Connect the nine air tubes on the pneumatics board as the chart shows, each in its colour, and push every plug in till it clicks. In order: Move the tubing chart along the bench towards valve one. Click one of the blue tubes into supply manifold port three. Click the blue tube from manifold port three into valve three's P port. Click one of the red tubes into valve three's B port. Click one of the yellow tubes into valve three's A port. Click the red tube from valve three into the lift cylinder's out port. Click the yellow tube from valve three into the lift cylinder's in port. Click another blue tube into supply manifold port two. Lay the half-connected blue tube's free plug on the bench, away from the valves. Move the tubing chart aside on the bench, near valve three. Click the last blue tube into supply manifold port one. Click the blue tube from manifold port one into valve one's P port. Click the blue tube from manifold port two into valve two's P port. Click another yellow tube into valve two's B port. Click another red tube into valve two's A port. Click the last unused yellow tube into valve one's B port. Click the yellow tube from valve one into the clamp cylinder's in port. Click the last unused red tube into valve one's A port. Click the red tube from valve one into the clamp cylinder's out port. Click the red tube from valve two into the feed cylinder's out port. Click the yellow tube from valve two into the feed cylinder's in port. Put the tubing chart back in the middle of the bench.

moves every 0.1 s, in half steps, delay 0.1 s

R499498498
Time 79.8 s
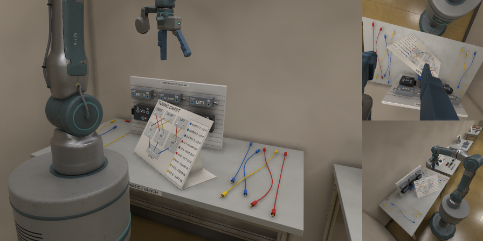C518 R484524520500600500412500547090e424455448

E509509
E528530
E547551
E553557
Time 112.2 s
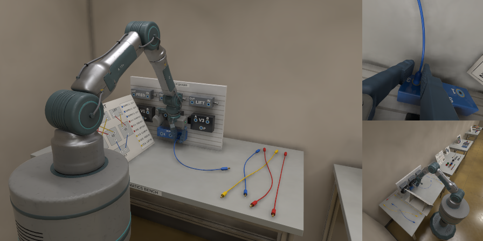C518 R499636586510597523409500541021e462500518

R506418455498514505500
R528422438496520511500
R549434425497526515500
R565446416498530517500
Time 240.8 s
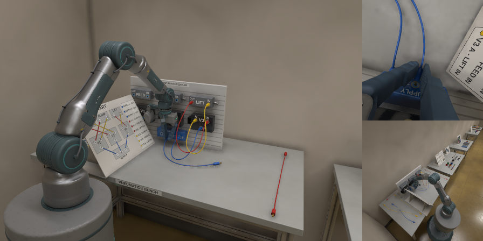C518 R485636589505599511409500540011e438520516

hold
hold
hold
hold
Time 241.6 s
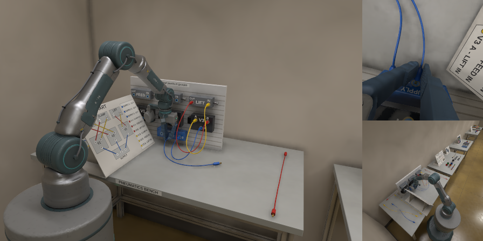C518 R486636590506599513409500541011e438520515

hold
R504492509505498496500
hold
R502494505504500498500
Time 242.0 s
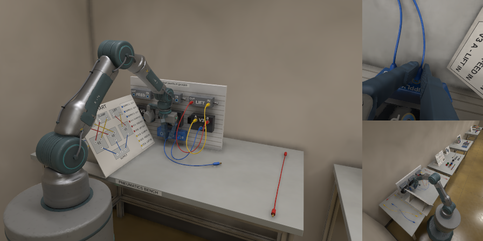C518 R486635590507599516409500540011e438519515

hold
hold
R499498498500500500500
hold
hold
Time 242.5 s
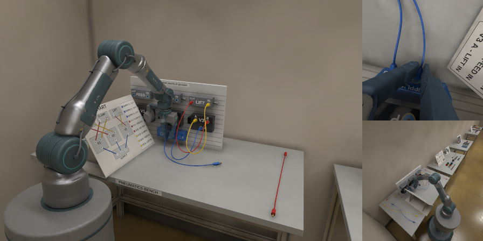C518 R486635591507598516409500541011e438519515

hold
R499496498
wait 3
R499498498500500500510
R499498498500500500508
hold
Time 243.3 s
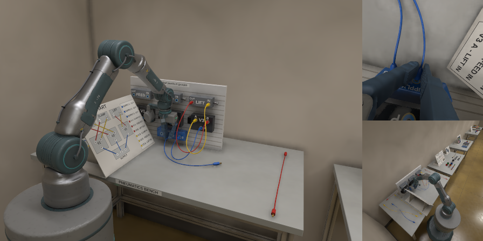C518 R486635590507599516408500540012e438519514

hold
R497500499504500498500
R499508503515500493500
R498514505524500489500
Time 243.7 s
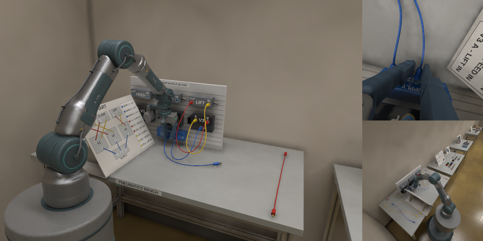C518 R486636591509598520408500540019e437518513

R498514501524502489500
R499510498518502492500
R501506497
R499500498503500497500
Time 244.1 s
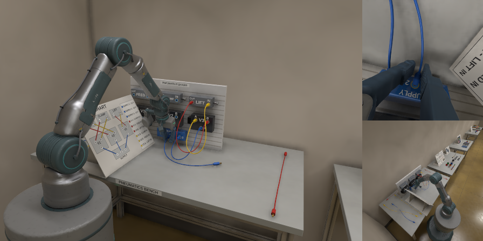C518 R486639591514594532409500541019e437516511

hold
hold
R499498498
R499498498501500502482
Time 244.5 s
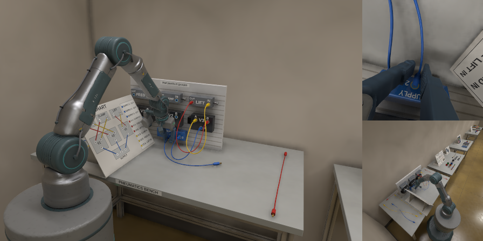C518 R486639591515593533409501541019e436516511

hold
hold
hold
R497496499498500501500
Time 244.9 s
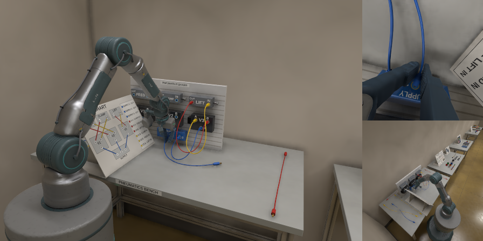C518 R486639591515593533409500541010e437516511

R497494499487500506500
R499492498479498507500
R502494504486498504500
R504496509496500502500
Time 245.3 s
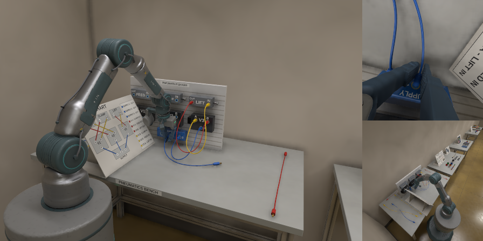C518 R486639591510597523409500541010e438518513

R504496514
R506496517
R507496519
R506494517
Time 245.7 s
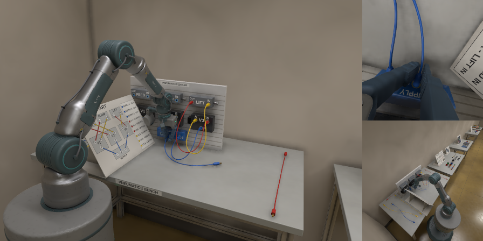C518 R487639592510597522409500542009e438520515

R507494515
R508494516
hold
hold
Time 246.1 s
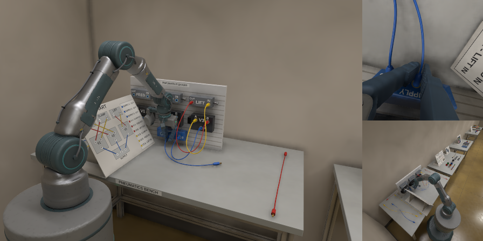C518 R487639592510597522409500542009e439520515

R503492507
R502492504
hold
hold
R498492501
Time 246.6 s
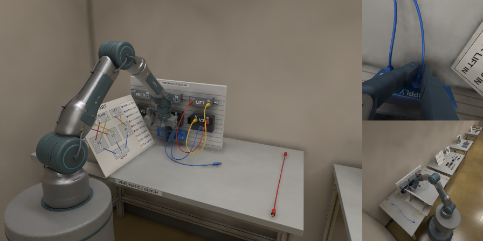C518 R487639592510597522409500542009e438520515

R497492499
R498492496
R498492496501498497512
hold
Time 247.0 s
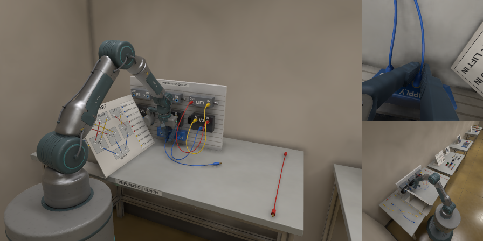C518 R487639592510597522409500541009e438519515

hold
R499494498
R499494498
R495476494
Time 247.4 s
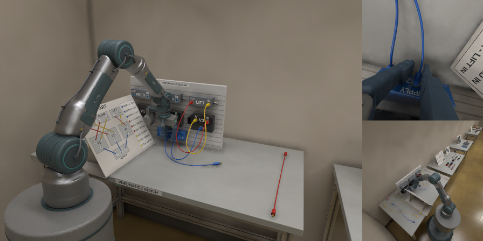C518 R487638592511597523409500541021e438519514

R491452484
R485428472501504502500
R481416458499508503500
R484408446498514505500
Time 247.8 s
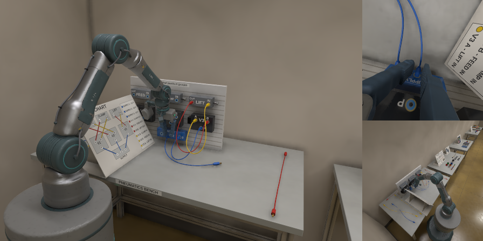C518 R484624586511597523410500543021e432511505

R486404435499518507500
R493404427498522508500
R501408423496526509500
R514414422497528509500
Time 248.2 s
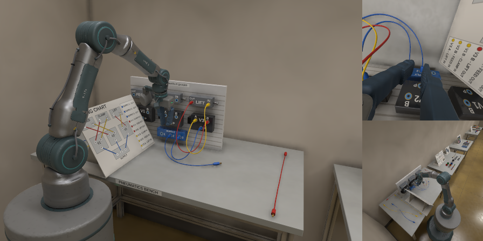C518 R483604571509597521418495557021e425502490

R525422418498530511500
R538434417499534511500
R549444417500536511500
R559458420499536513500
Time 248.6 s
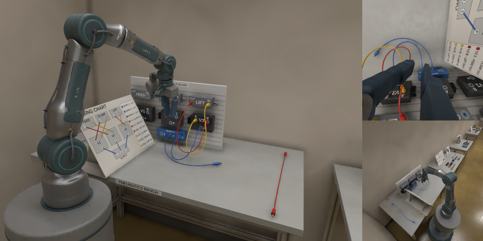C518 R490590554506598519435489575021e422498479

R568470424501536511500
R578486428502536511500
R581496432503536511500
R586508438504536509500
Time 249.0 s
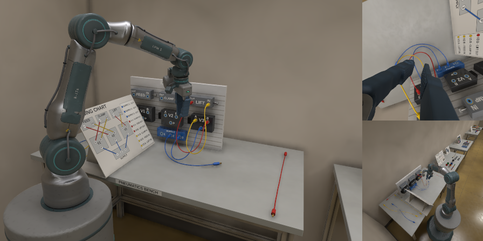C518 R507586538502598520459482590021e428500476

R587516444506536507500
R590526449506536506500
R589534456507536506500
R587544460505534505500
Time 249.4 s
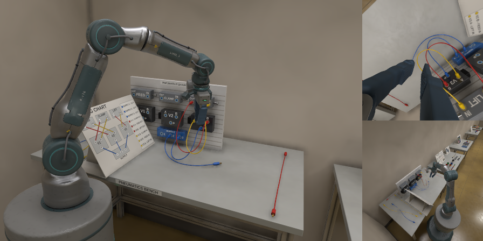C518 R527592527501597525486475596021e441504476

R587550467506534503500
R586558473508532502500
R580564482508530502500
R564568492506526502500
